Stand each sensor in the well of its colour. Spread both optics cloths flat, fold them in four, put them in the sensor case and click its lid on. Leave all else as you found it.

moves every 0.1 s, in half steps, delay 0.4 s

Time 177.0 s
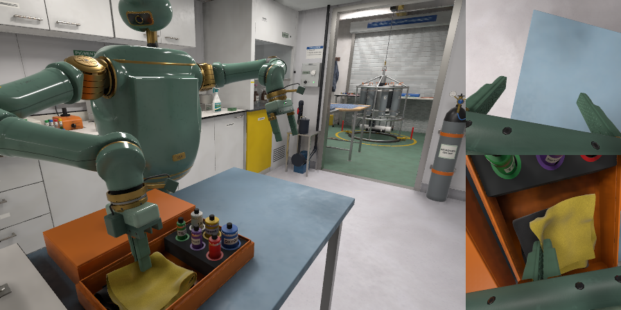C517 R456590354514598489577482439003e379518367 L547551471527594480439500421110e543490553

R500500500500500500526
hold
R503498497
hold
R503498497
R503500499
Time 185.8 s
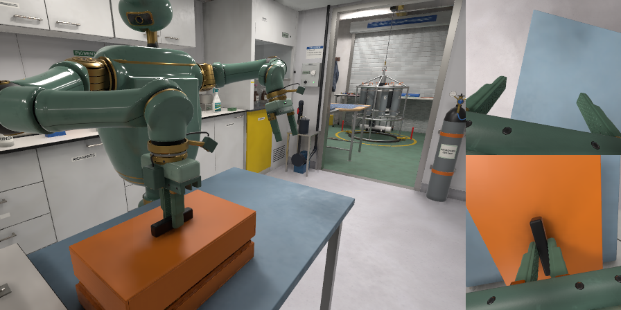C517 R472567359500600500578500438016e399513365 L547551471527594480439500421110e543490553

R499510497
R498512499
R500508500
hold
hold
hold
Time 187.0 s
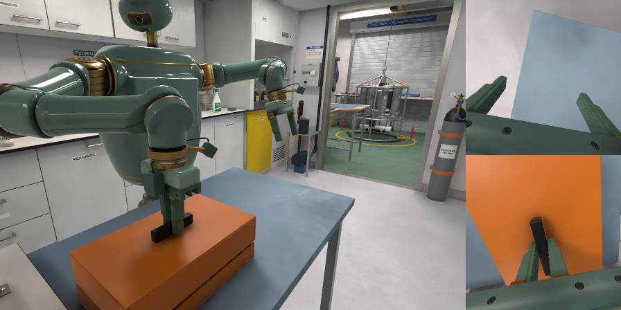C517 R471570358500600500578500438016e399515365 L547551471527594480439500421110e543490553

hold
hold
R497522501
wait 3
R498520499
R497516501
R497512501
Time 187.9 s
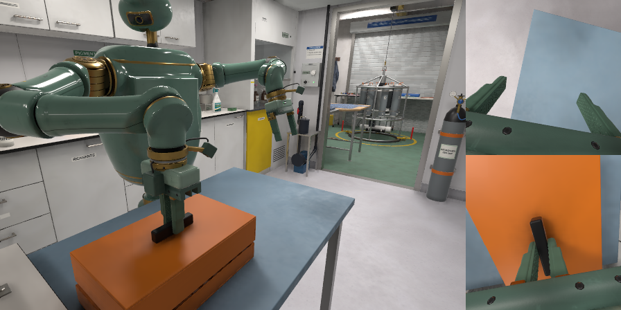C517 R472570358501600500579499438016e399515365 L547551471527594479439500421110e543490553

R497508501
R500506500
R498506499
R496506499500500500500
R494504500
hold
R497506501
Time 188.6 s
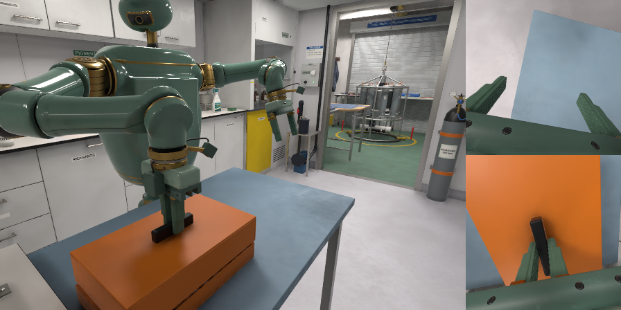C517 R472570358500600500579500438016e399515365 L547551471527594479439500421110e543490553

R499500502
R499500502500498500500
R497502501501498498500
R500506500499498497500
R500510500
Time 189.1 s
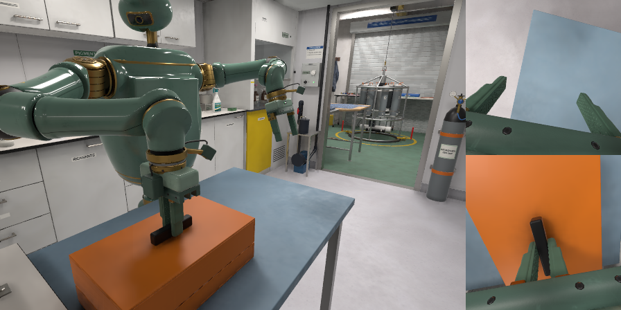C517 R471571358500600500579500438016e398515365 L547551471527594480439500421110e543490553

R500512500499498497500
R500514500
hold
R500516500
R500518500500500500500
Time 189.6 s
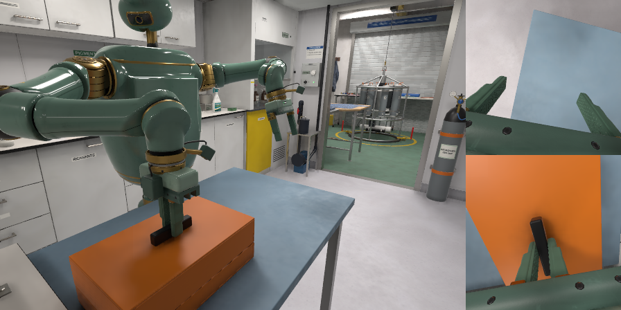C517 R471571358501600500579499439016e398516365 L547551471527594479439500421110e543490553

R498520499499500502500
hold
R498520499501500503500
R497522501
R501500498500500500500
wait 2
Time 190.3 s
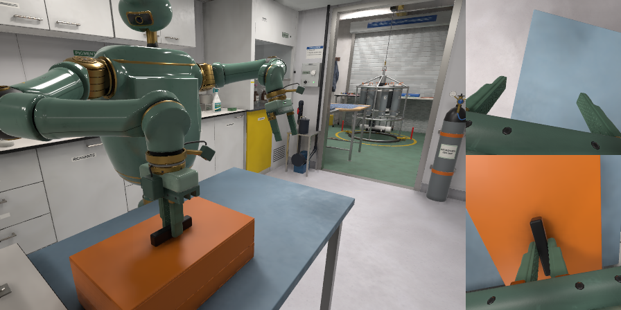C517 R471572358501600499579498439016e398516365 L547551471527594479439500421110e543490553

hold
hold
R501496498
R501492498
hold
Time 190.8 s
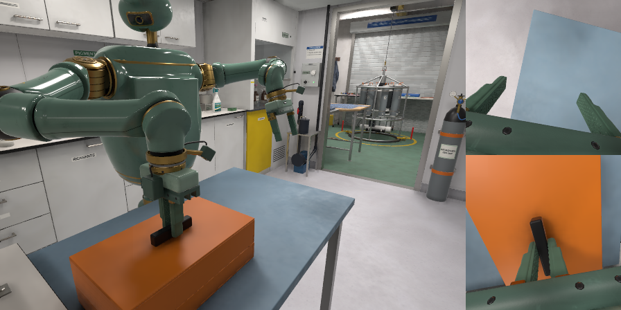C517 R471572358501600500579499439016e398516365 L547551471527594479439500421110e543490553

R501490498
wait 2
R501494498500500500534
R501496498
hold
R500498500
R500482500
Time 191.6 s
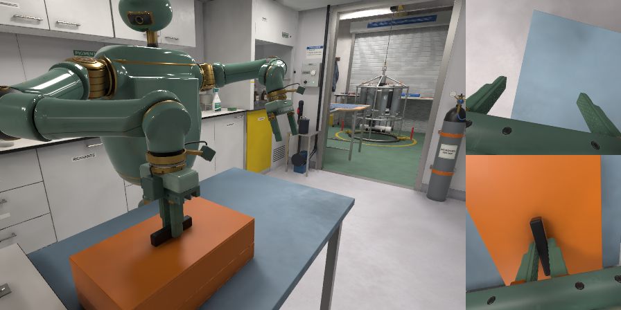C517 R471572358501600500579499439016e398516365 L547551471527594480439500421110e543490553

R499460502
R499442502
R499430502500500500540
R500420500500500500540
R500414500500500500540
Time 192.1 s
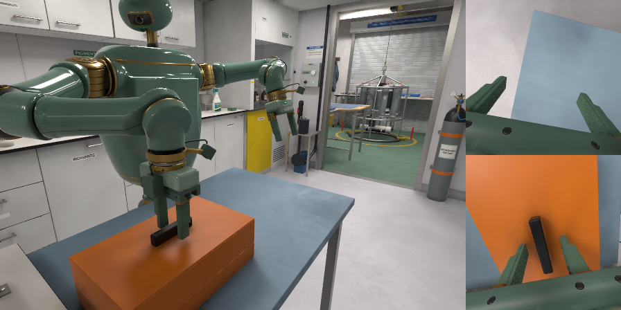C517 R471570358501600500579499439050e398515365 L547551471527594480439500421110e543490553

R500412500500500500521
R499416502
R500432500
R500450500
R498474499
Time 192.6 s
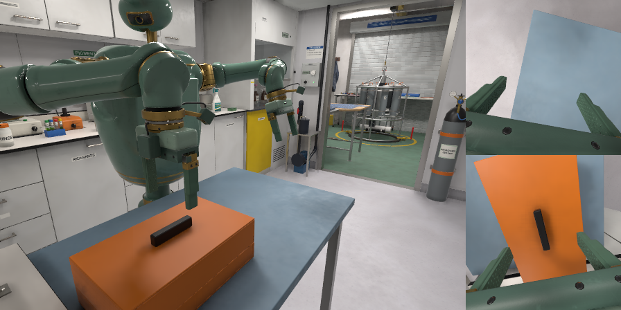C517 R471551358501600499579499439100e399506364 L547551471527594480439500421110e543490553

hold
hold
hold
hold
hold
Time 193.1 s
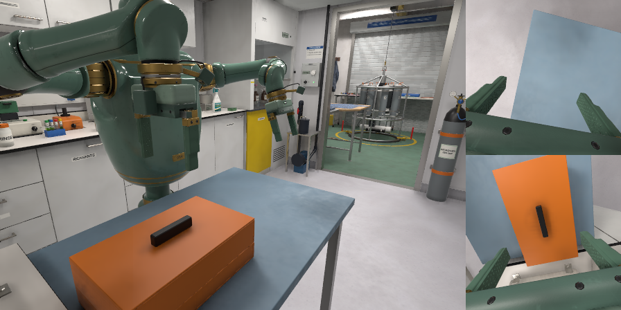C517 R471536358501600499579499439110e400498364 L547551471527594480439500421110e543490553

hold
hold
hold
hold
hold
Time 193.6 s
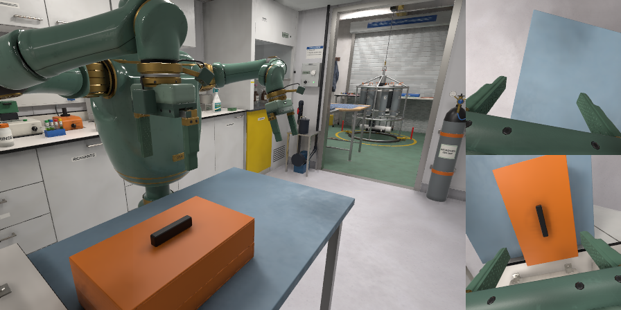C517 R471536358501600500579499439110e400498364 L547551471527594480439500421110e543490553

hold
hold
hold
hold
hold
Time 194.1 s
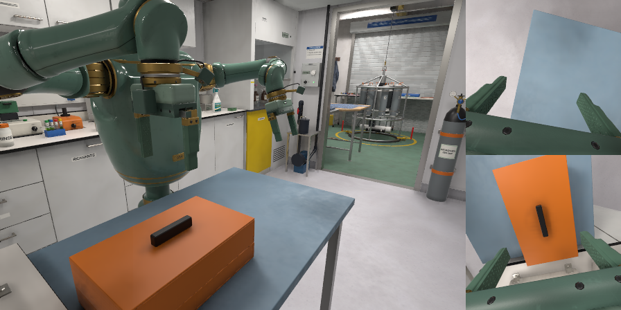C517 R471536358501600500579499439110e400498364 L547551471527594480439500421110e543490553

done
